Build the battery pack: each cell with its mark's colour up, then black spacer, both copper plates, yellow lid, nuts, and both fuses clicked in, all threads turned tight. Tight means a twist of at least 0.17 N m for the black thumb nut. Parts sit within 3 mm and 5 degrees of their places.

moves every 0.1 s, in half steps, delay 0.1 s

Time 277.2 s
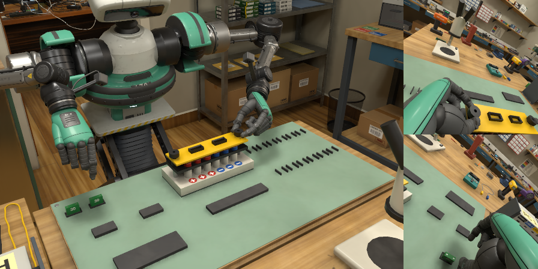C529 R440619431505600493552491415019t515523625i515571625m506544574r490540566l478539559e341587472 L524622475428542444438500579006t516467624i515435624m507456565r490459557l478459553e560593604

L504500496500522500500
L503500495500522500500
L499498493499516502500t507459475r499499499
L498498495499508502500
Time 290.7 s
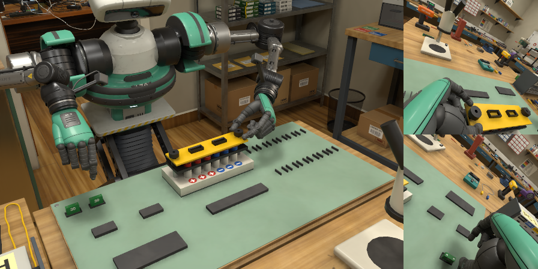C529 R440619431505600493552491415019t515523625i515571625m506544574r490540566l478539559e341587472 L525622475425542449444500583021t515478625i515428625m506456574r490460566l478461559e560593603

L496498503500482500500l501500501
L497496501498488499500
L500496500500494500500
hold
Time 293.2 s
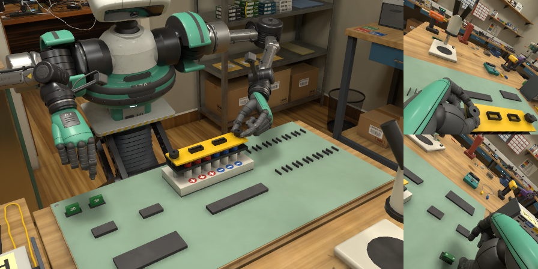C529 R439619431505600493552491415019t515523625i515571625m506544574r490540566l478539559e341587472 L524622475426542447442500581006t516466624i515435624m507456564r490459557l478459552e560593604

L504498496499520502500
L504496497499514502500
Lt504455472i510547472m500500499r499499499
hold
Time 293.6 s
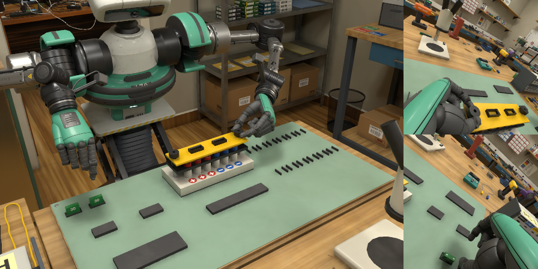C529 R440620431505600493552491415019t515523625i515571625m506544574r490540566l478539559e341587472 L525622474422541454449500586007t517467624i515435624m507455563r490458556l478459551e561594602

hold
L504498497500506500500
L504498497500512500500
hold
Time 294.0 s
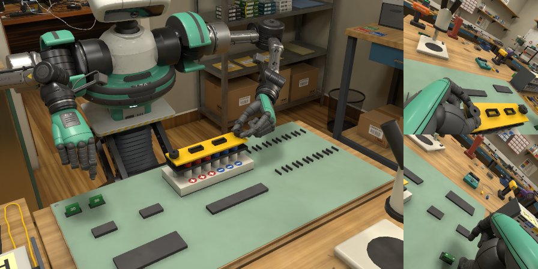C529 R440619431505600493552491415019t515523625i515571625m506544574r490540566l478539559e341587472 L525622474420542456452500588007t517467624i515435624m507455563r489458556l478459551e561594601

L504496497500506500500
hold
hold
Lt501464482i507538482
Lt500486496i502514497
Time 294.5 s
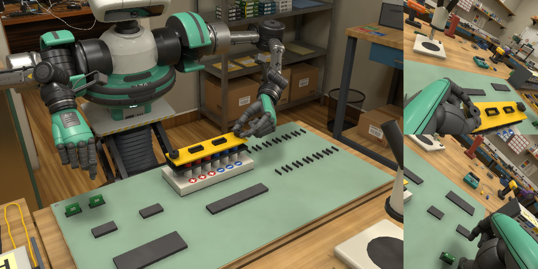C529 R440619431505600493552491415019t515523625i515571625m506544574r490540566l478539559e341587472 L525622474420542457453500588007t518467624i515435624m507455563r489458556l478459551e561594601

Lt500501500i500499500
hold
Lt500500499i500497500
Lt500500499i500497500
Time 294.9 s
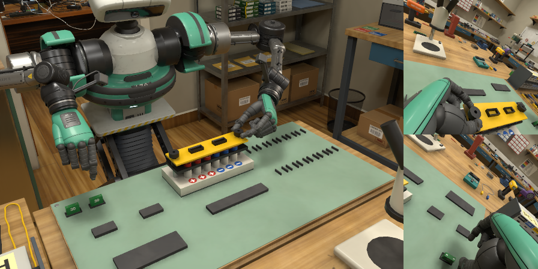C529 R440619431505600493552491415019t515523625i515571625m506544574r490540566l478539559e341587472 L525622474420542458454500589012t517471625i515433624m507455563r489458556l478459551e561594601

Lt500505499i500493500m500500502r500501501l500501501
Lt499509500i500492501m500501506r501503503l500501504
Lt498508500i500495501m500502507r500502506l500501503
Lt498503500i500499501m500501507r500501504l501501505
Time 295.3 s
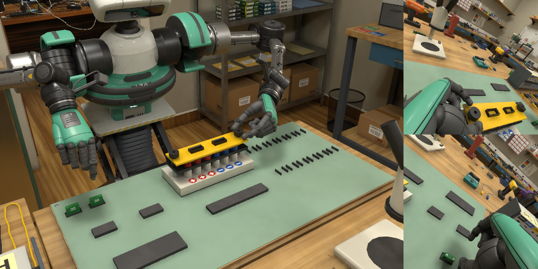C529 R440619431505600493552491415019t515523625i515571625m506544574r490540566l478539559e341587472 L525622474419542458454500589022t517478624i515425625m507457568r490460559l478460554e561594601

Li500502500m500500506r500500503l501501504
Li500503500r500499504l501501504
hold
Lr500499503
